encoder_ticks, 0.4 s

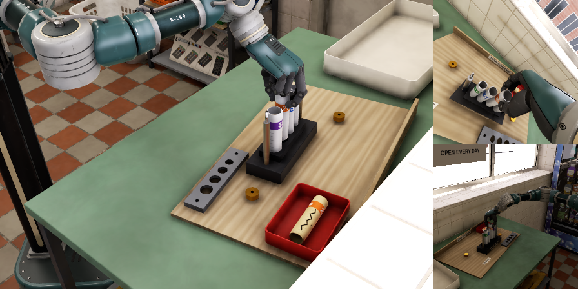R joints 85 56 -84 90 53 -77 68, 641 -322 162, -1 -1 -100, 86 -51 -1, 21, tips 15 29 124, 24 65 125, 5 65 125, -10 43 56, -22 42 51. Torso joints 689. Base. Camera 530 -1219 748, -3 79 -61, 100 -1 -5
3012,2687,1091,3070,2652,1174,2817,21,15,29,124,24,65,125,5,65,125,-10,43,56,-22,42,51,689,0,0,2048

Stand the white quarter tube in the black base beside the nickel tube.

3001,2687,1090,3068,2644,1184,2822,6,15,43,120,23,58,123,5,58,122,-10,42,56,-21,42,51,689,0,0,2048
